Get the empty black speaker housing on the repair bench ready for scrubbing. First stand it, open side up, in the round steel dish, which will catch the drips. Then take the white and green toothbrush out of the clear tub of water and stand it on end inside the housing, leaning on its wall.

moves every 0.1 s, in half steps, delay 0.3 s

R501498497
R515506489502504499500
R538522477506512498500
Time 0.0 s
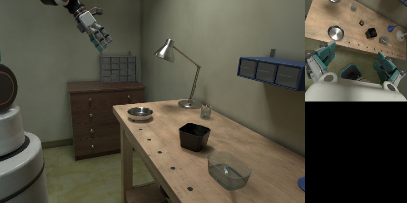C517 R444518505560580502533476409120e388433389

R559536466507520495500
R572544459508524492500
R575546457509524492500
R577546456510526493500
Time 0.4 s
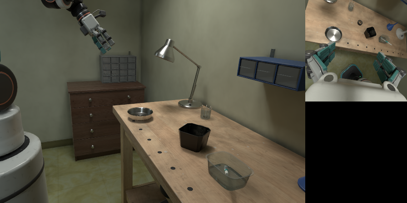C517 R450522502562579500527478406120e388433390

R576546455510526493500
R577548456508524492500
R577548456507524491500
R575548457509526490500
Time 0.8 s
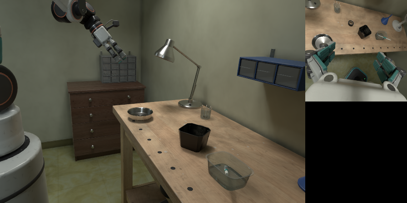C517 R467532493565576493508484402120e391434395

R575548457509526492500
R575546457509524492500
R577546456509524490500
R574548455507524491500
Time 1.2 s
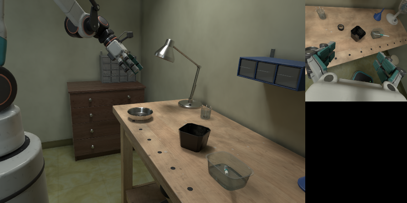C517 R484544484568572485488491401120e396435403

R575548457507524491500
R575548457509526490500
R573550458509524490500
R572554461507524491500
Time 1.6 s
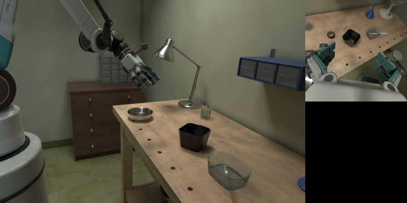C517 R501555474569568477470499405120e406439413

R569556462507522491500
R566556466506520489500
R557554469505518491500
R546552476506516493500
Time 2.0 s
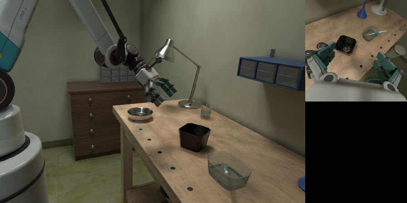C517 R517567466569565468453507412120e419446423

R534548483504512494500
R523540488502508495500
R512526493501506497500
R503508497
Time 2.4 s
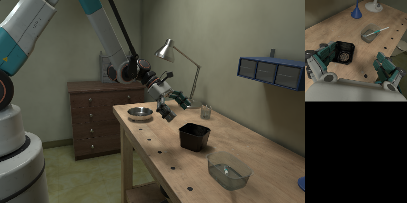C517 R529578460569562462443513419120e433456431

hold
hold
hold
hold
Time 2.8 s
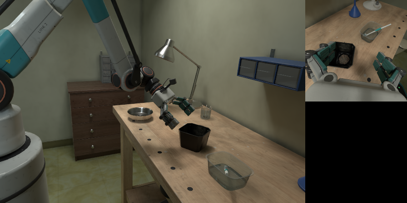C517 R533585458568561460440516422120e438461434

hold
R497494499
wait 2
R499500498500500500460
R507516495500500500460
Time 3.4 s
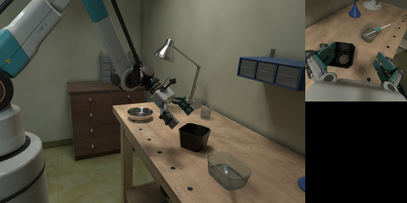C517 R532585458568561460440515422120e438461434

R515534494500498500460
R521544493500498500460
R521546493500498500460
R519542494502500499460
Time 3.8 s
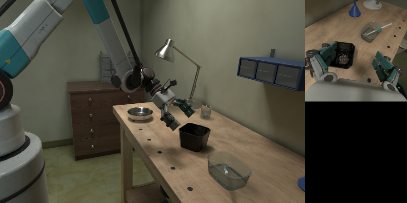C517 R533586458568561460440515422115e439462434

R515534494502500499474
R510526493
R507518495
R503508497
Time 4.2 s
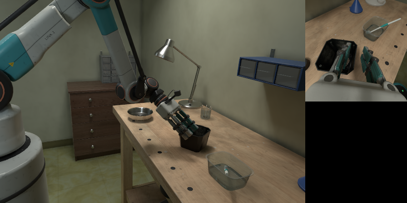C517 R539598457569561461441516421038e446470438

hold
hold
R497496499500500500462
hold
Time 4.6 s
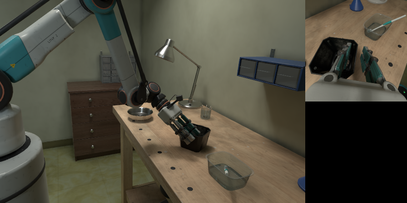C517 R540602456569561461441516421038e449474439

hold
hold
hold
hold
R497492499
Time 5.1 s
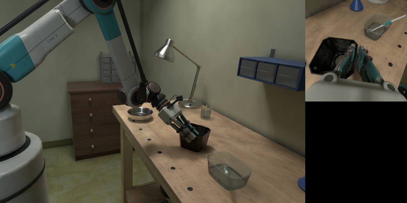C517 R540602456569561461441516421013e449474439

R496470502
R492446508500498500500
R479430526499488498500
R465430550499480498500
R451452573501472497500
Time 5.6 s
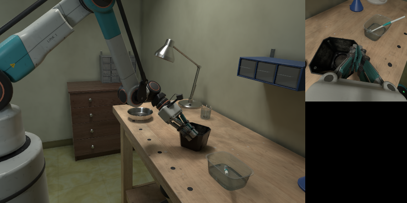C517 R540601456569561461441516421002e448472438

R444478587502466499500
R441492592500464500500
R441494592500466500500
R441494592502466499500
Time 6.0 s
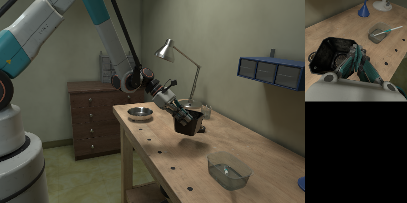C517 R533586467574561471453516413002e438462436

R439494591502464499500
R439494591500464500500
R441494590500464500500
R441496592503464501500
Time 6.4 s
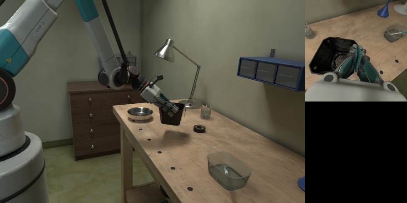C517 R522585485579561488474515405002e430460440

R440496593503464501500
R441494590500464500500
R445494584500466500500
R450498576503470501500
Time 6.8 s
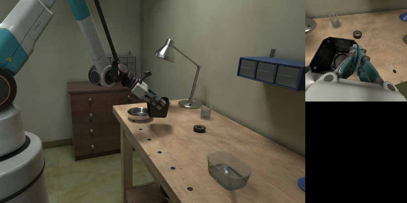C517 R509584506579561509500515401002e423459443

R458504566503474501500
R470512547502480499500
R480520530500486500500
R490514513
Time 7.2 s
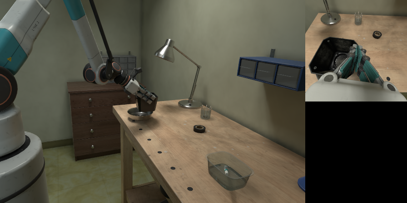C517 R495584527573561531527515405002e418459446

hold
hold
hold
hold
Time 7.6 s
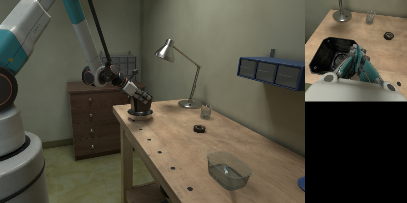C517 R491587535570560538537515409002e418462450

hold
R501498497
R503498497
hold
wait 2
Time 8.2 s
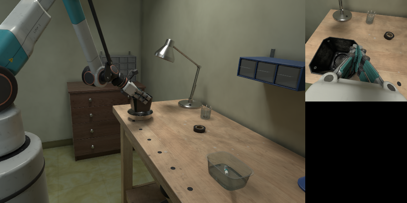C517 R491588535570561539537515409002e418462450

R499510498503500501500
R499526498
R499530498
R499526498
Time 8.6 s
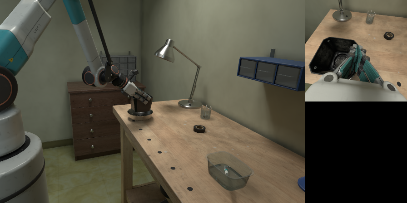C517 R491588535570561539537515409002e418462450

R498522496
R498518496
R499514498
R499510498
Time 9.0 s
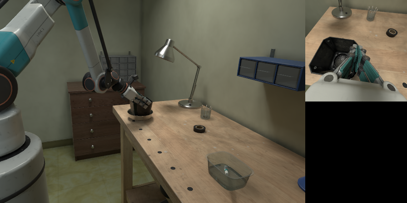C517 R491594535569560539537516409002e420467454

hold
hold
hold
R500500500500500500528
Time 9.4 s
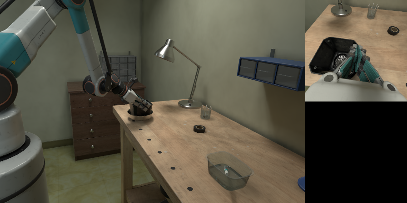C517 R491598535569561539537516409002e421470456

hold
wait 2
R500496496
hold
R500482496
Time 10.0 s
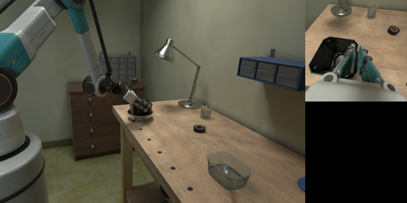C517 R491598535569561539537516409013e421470456

R501458491
R506436473503506501500
R515424453503512503500
R525438431505520502500
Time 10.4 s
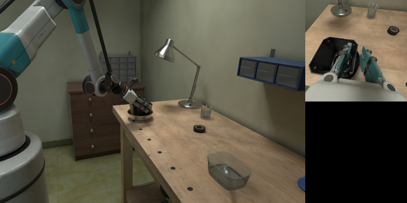C517 R491597535569561539537516409034e421469455

R535466413509528501500
R542488408510534502500
R543496406510536502500
R542498404509536501500
